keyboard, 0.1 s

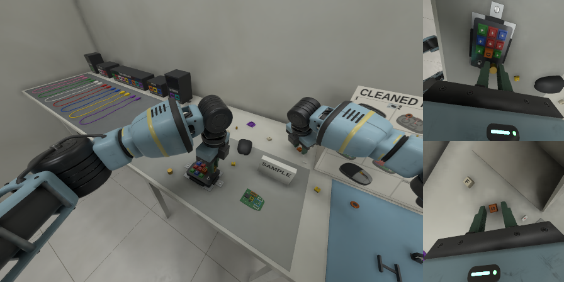R 366 443 434, 39 91 15, 34 1 -94, 33. L 5 407 311, -1 100 1, 54 0 84, 17. Base. Head 0 43. Camera 457, 0 68 73, 100 0 0

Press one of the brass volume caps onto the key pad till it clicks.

R> x3 L> x2
